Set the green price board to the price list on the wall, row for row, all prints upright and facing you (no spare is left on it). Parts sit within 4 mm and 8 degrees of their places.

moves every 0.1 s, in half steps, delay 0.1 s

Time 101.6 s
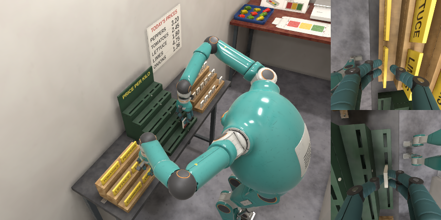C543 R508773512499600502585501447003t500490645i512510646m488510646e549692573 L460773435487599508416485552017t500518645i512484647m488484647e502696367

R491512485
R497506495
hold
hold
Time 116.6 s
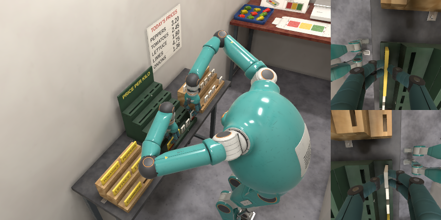C543 R520777532499600503586502448003t500491645i512511646m488511646e563692587 L489776484503600507415499553003t500511645i512491647m488491647e470729408

R500524500 L503514505491500505500
R500518500 L503512505492500507500
R500510500 L502508504
L502502501499500502500
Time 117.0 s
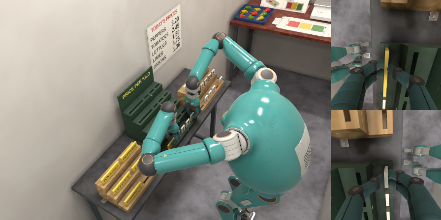C543 R520781532499600503586502448003t500491645i512511646m488511646e561695587 L489779484500600501415500553003t500511645i512491647m488491647e469731412

hold
R500500500
Rt500508496i500493497m500492497 Lt500492497i500509496m500509496
Rt500503499i500498499m500497499 Lt500497499i500503499m500503499
R500498500t500499500i500501500m500501500 Lt500501500i500499500m500499500
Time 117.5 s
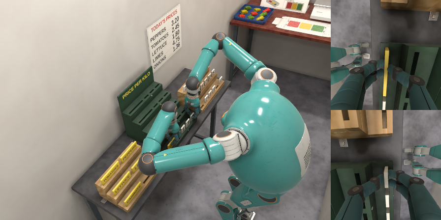C543 R520782532499600503586502448003t500491645i512511646m488511646e561695587 L489779485500600501415499553003t500511645i512491647m488491647e469731413

Rt500498500i500502500m500502500 Lt500502500i500498500m500498500
R500498500t500497500i500503500m500503500 L500500500t500503500i500497500m500497500
R500498500t500496500i500504500m500504500 L500498500t500504500i500496500m500496500
R500496500t500494500i500504500m500504500 L500494500t500506500i500494500m500494500
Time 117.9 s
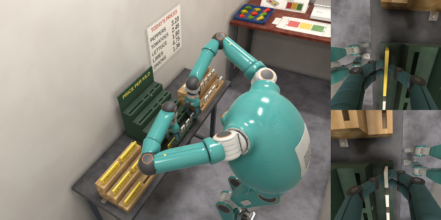C543 R520782532499600503586502448008t500488645i512513646m488513646e561695587 L489779485500600501415499553008t500513646i512489647m488489647e469731413

R501484498i500502500 L500484500t500503500
R503470502i500501500 L497470498t500502500
R512460514502500501500 L487456487
R522456530503500502500 L477452474500500503500
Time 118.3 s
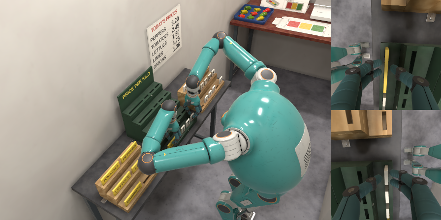C543 R520778532499600503586502448017t500483645i512516646m488517646e563693588 L489776484500600501415499553017t500518646i512483647m488483647e469729413

R533466549502500504500e563476530 L461458459502500504500
R541480564502500504500 L447466448503500505500
R547490573502500504500 L441474443503500505500
R545494575502500504500 L439478441503500505500
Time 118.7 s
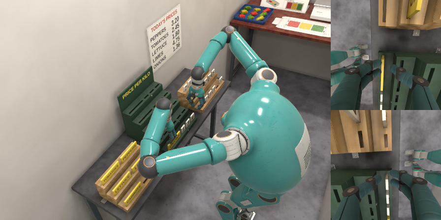C543 R527771542496600505585506448017t500482645i512516646m488517646e576689594 L481766476497600503415496553018t500518646i512483647m488483647e471722402

R547498573 L438482440502500507500e536462429
R547500573503502502500 L436482439502500507500
R545502572503500505500 L438484440
R544506573502500504500 L439490439502500504500
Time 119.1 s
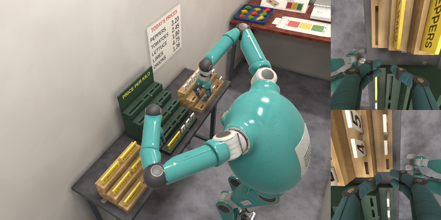C543 R537770558493600506585509448017t500482645i512516646m488517646e596691602 L468762463493600505416491553018t500518646i512483647m488483647e479715387

R544508573502500504500 L438492440502500507500
R545510572502500504500 L438494440502500507500
R539514560503500502500 L447500448502500507500
R531516548503500502500 L458508456
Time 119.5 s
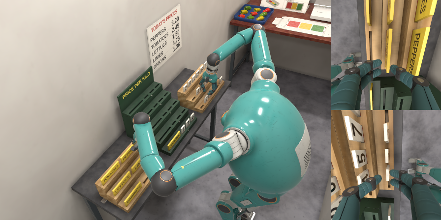C543 R546772574490599507585512448017t500482645i512516646m488517646e617695604 L454760450489599507416487553018t500518646i512483647m488483647e487709377

R518516532 L473512473500500503500
R509514517 L486512486
R502508507
L498502499
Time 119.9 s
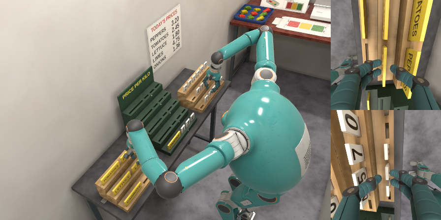C543 R551775582488599508585514449017t500482645i512516646m488517646e625698604 L448762444487599508417485553018t500518646i512483647m488483647e491707373

R500500500
hold
R500502500t500504500i500497500m500496500
R500512500500502503500t500505500i500496500m500495500
R500522497i500496500
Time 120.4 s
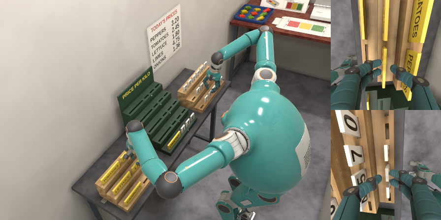C543 R551776582488599508585514449014t500484645i512515646m488515646e625698604 L448762443487599508416485553018t500518646i512483647m488483647e491707373

R501526498t500505500i500496500m500495500
R500524500t500505500i500496500m500495500
R500518500t500505500i500496500m500495500
R500512500t500502499i500499499m500499499
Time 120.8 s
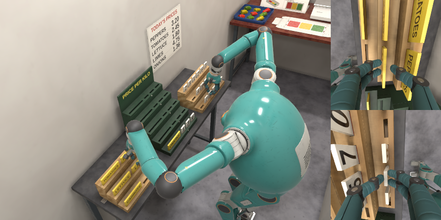C543 R551781582487599508584515448006t500488646i512511647m488511647e625699604 L448762443487599508416485553018t500518646i512483647m488483647e491707373

R500508500t500507497i500496498m500495498
R500504500t500511494i500493497m500492496
R500492500t500513494i500492497m500491496
R500480500i500491497m500490496
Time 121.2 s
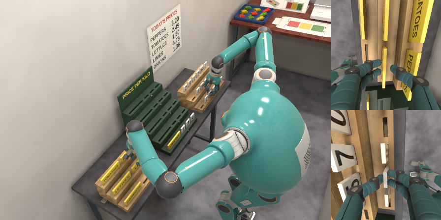C543 R551782582487599508584515448004t500489645i512511646m488510646e624699605 L448762443487599508416485553018t500518646i512483647m488483647e491707373

R500466500
R498454499
R494442495498500499500e503480492
R489430488
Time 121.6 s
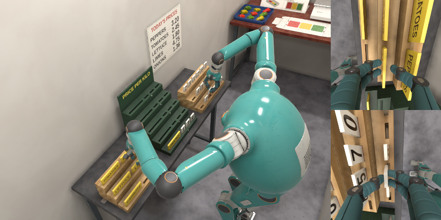C543 R551774582487599508584515448003t500490645i512511646m488510646e626698604 L448762443487599508416485553018t500518646i512483647m488483647e491707373

R477426474500500497500
R464432458498500496500
R450448444498500496500
R442464435498500496500
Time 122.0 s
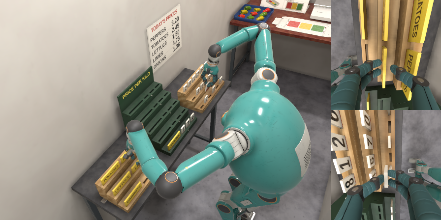C543 R545758575489599507584513448003t500490645i512511646m488510646e621693603 L448762443487599508416485553018t500518646i512483647m488483647e491707373

R438478433498500496500e402466485
R437488429497500498500e402468478
R437494429497500498500e403476474
R437500429e404482469
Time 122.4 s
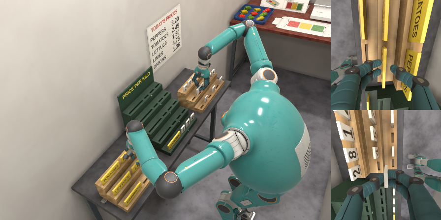C543 R531754560492600506585510448003t500490645i512511646m488510646e600686600 L448762443487599508416485553018t500518646i512483647m488483647e491707373

R437506429498500499500
R437510429497500498500
R438512430497500498500
R438512430498500499500e416498448
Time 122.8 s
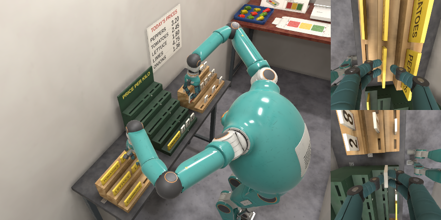C543 R518756544495600504585507447003t500490645i512511646m488510646e578683592 L448762443487599508416485553018t500518646i512483647m488483647e491707373

R438514430498500499500e421500445
R437516429497500498500e422508440
R438522430497500498500e425518440
R443522434498500499500e431522439
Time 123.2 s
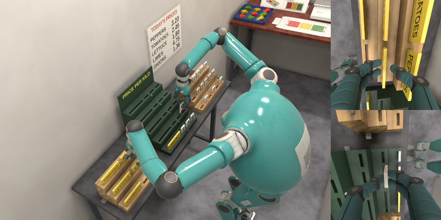C543 R504759529497600503585504447003t500490645i512511646m488510646e560684580 L448762443487599508416485553018t500518646i512483647m488483647e491707373

R451522446498500499500e450516450
R464522458e461516459
R479516475
R487508487
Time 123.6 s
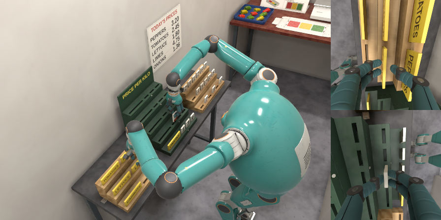C543 R495764518499600503585502447003t500490645i512511646m488510646e548688569 L448762443487599508416485553018t500518646i512483647m488483647e490707373

R494506495
hold
hold
hold
R502508501501498498500
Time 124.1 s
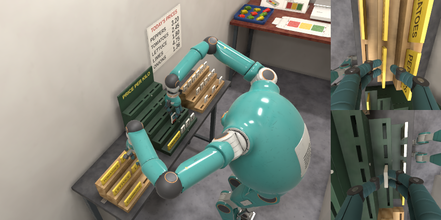C543 R493765517498600502585503447003t500490645i512511646m488510646e546689567 L448762443487599508416485553018t500518646i512483647m488483647e491707373

R500516500501494498500
R500522500501496498500
R500524500
R500522500
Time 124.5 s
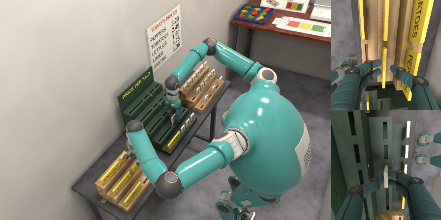C543 R494769517499600503586502449003t500490645i512511646m488510646e545691567 L448762443487599508416485553018t500518646i512483647m488483647e491707373

R500518500
R500512500
hold
hold
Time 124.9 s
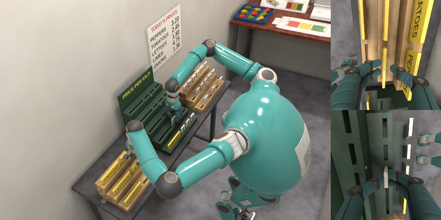C543 R494772517499600503586502449003t500490645i512511646m488510646e545693567 L448762443487599508416485553018t500518646i512483647m488483647e491707373

R500500500t500506497i500495498m500495498
Rt500501500i500499500m500499500
Rt500498500i500502500m500502500
Rt500497500i500503500m500503500
R500498500t500496500i500504500m500504500
R500496500t500495500i500505500m500505500
R500484500i500503500
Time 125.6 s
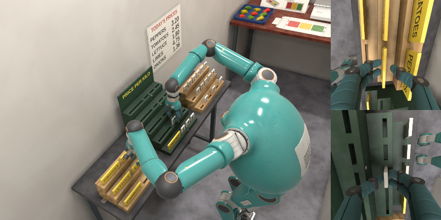C543 R494772517499600503586502449009t500487645i512513646m488513646e545693567 L448762443487599508416485553018t500518646i512483647m488483647e491707373

R503470502t500497500i500502500e508480499
R514462514e520472511
R530464529502500501500
R548478549500500503500
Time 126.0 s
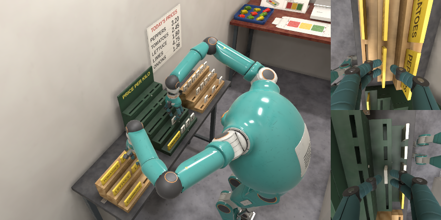C543 R495766518499600503586503449017t500483645i512516646m488517646e547689568 L447762443487599508416485553018t500518646i512483647m488483647e491707373

R560490563502500504500
R565502570502500504500e567488564
R565508570e569490558
R564510567500502503500
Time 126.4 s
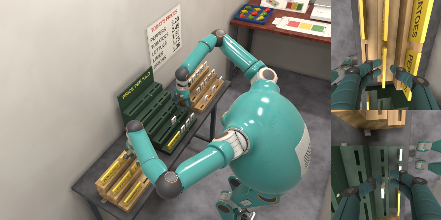C543 R507763531496600504586506449017t500482645i512517646m488517647e559686581 L448762444487599508416485553018t500518646i512483647m488483647e491707373

R564514567502502504500
R565514570
R565516570503500502500e582508545
R563516568503500502500e587506539
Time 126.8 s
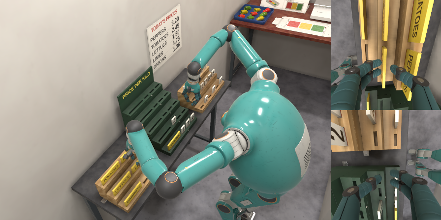C543 R521766545493600505585508449017t500482645i512517646m488517647e577687593 L448762443487599508416485553018t500518646i512483647m488483647e491707373

R562518567503502502500
R562522567502502504500
R560522566
R553524555502500501500
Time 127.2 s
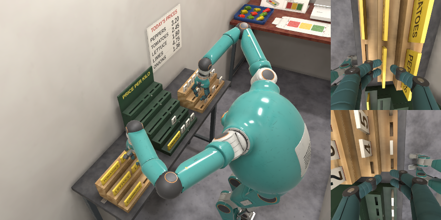C543 R534770560490599507585512448017t500482645i512517646m488517647e597690601 L448762443487599508416485553018t500518646i512483647m488483647e491707373

R539524541502500501500
R524520524502500501500
R512514514
R505506507
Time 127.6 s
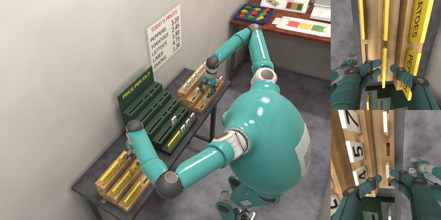C543 R543775570488599507585514448017t500482645i512517646m488517647e611694604 L448762443487599508416485553018t500518646i512483647m488483647e491707373

hold
hold
hold
R500512500502500501500t500505500i500495500m500495500
R500522497
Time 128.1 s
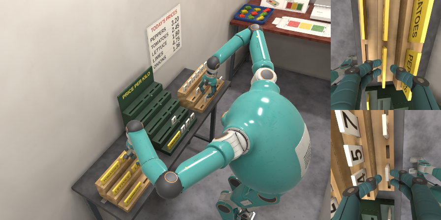C543 R544775570489599508585514448017t500482645i512517646m488517647e611695604 L448762443487599508416485553018t500518646i512483647m488483647e491707373

R500526497t500505500m500495500e487500500
R500524500t500505500i500495500m500495500
R499518502t500505500i500495500m500495500
R500514500t500499500i500495500m500498500
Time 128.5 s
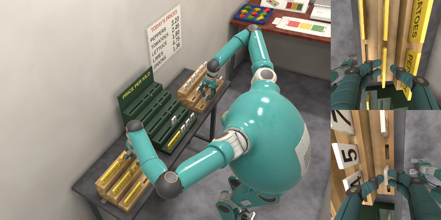C543 R544780570488599508584515449007t500488645i512512647m488512647e609695605 L448762443487599508416485553018t500518646i512483647m488483647e491707373

Rt500504498i500497499m500497499
R502502501t500510495i500495497m500494497
R500492500t500515493i500492496m500491496
R500478500t500513494
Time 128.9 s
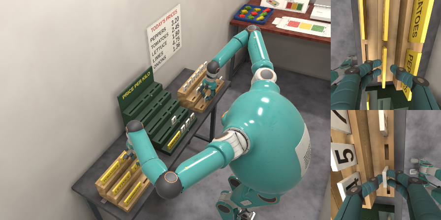C543 R544782570488599508584514448005t500488645i512510647m488510647e609696605 L448762443487599508416485553018t500518646i512483647m488483647e491707373

R500464500i500491496m500491496
R495458496t500512495
R482456483i500490496m500490496
R465454467500500497500
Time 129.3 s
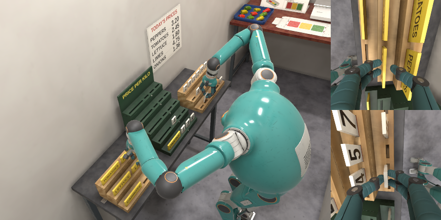C543 R544775570488599508584515448003t500490645i512510646m488510646e611694604 L448762443487599508416485553018t500518646i512483647m488483647e491707373

R451462453498500496500
R440472444497500495500e412472479
R438480440497500495500e407474472
R438482440498500496500e411480467
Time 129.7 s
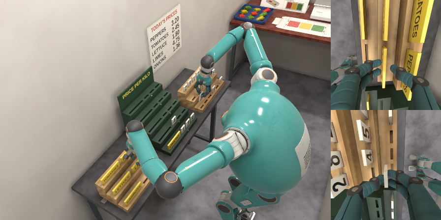C543 R534767561491599507585512448003t500490645i512510646m488510647e597689601 L448762443487599508416485553018t500518646i512483647m488483647e491707373

R438484440498500496500e413486464
R438486440497500498500e419490461
R436488439497500498500
R438494440498500496500
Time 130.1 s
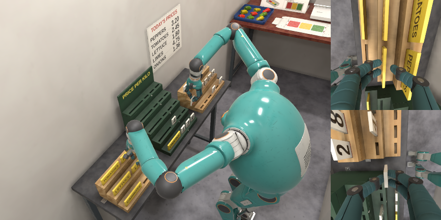C543 R520763548494600506585508448003t500490645i512510646m488510647e578685593 L448762443487599508417485553018t500518646i512483647m488483647e491706373

R438494440498500496500
R439498441497500498500e433504449
R449504449497500498500e445504454
R459510462e456508462
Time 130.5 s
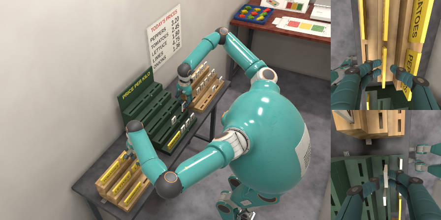C543 R507763534497600504585504448003t500490645i512510646m488510647e561686583 L448762443487599508416485553018t500518646i512483647m488483647e491707373

R473510476
R486510489
R495508496498500499500
hold
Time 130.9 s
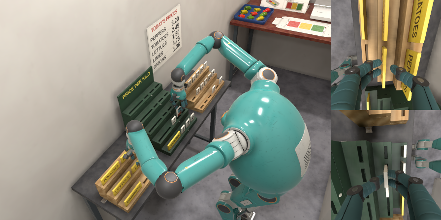C543 R501765528498600503585503448003t500490645i512510646m488510647e554687577 L448762443487599508416485553018t500518646i512483647m488483647e491707373

hold
hold
R502508501
R502516501497500500500
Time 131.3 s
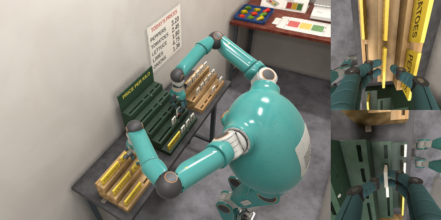C543 R500765528499600503585503448003t500490645i512510646m488510647e554688577 L448762443487599508416485553018t500518646i512483647m488483647e491707373

R500522500
R500522500
R502522501
R500520500
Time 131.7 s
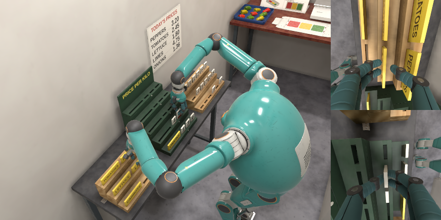C543 R501770528499600501585502448003t500490645i512510646m488510647e554690578 L448762443487599508416485553018t500518646i512483647m488483647e491707373

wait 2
R500500500
hold
Rt500508497i500492497m500492497
Rt500503499i500497499m500497499
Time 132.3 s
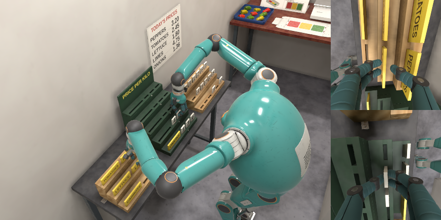C543 R501772528499600501585502448003t500490645i512510647m488510647e553692578 L448762443487599508416485553018t500518646i512483647m488483647e491707373

R500498500t500499500i500501500m500501500
Rt500498500i500502500m500502500
Rt500497500i500503500m500503500
R500498500t500496500i500504500m500504500
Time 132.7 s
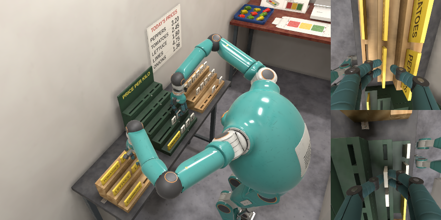C543 R501772528499600501585502448006t500488645i512512647m488512647e553692578 L448762443487599508416485553018t500518646i512483647m488483647e491707373

R500496500t500495500i500505500m500505500
R501484498
R504470501
R513460516e521474506
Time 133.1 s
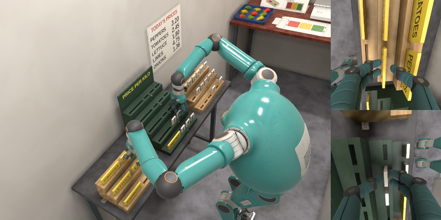C543 R501770528499600501585502448016t500483645i512516647m488516647e554691578 L448762443487599508416485553018t500518646i512483647m488483647e491707373

R522458533502500501500t500499500
R534468553503500502500
R543478571502500504500
R550490578502500504500e577492554
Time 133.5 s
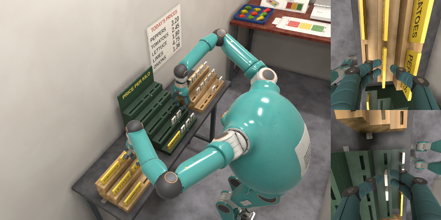C543 R505762535497600503585504448018t500482645i512517647m488517647e561686583 L448762443487599508416485553018t500518646i512483647m488483647e491707373

R550494578503500502500e577496548
R547496579503500502500e576502543
R547500579503500502500e580506541
R548500577502500504500e582506535
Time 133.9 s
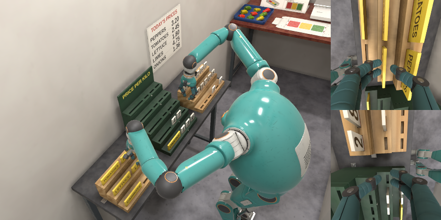C543 R516760552494600504585507448018t500482645i512517647m488517647e578686594 L448762443487599508416485553018t500518646i512483647m488483647e491707373

R548500577502500504500
R550504578503500502500
R547506579503500502500
R547508579505500504500
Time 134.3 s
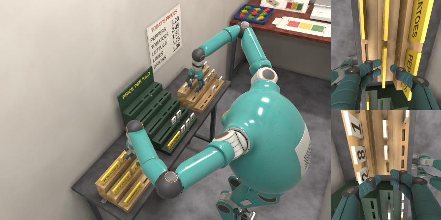C543 R526760569491599506585510448018t500482645i512517647m488517647e597688601 L448762443487599508416485553018t500518646i512483647m488483647e491707373

R545510575
R540512562503500502500
R531516548
R521516532502500501500
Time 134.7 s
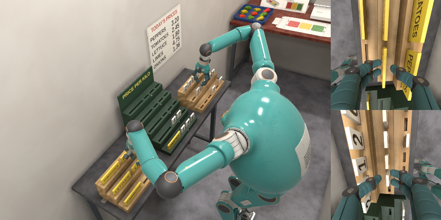C543 R536762585489599508585514448018t500482645i512517647m488517647e613693604 L448762443487599508416485553018t500518646i512483647m488483647e491707373

R511512519
R502506507502500501500
hold
R500500500
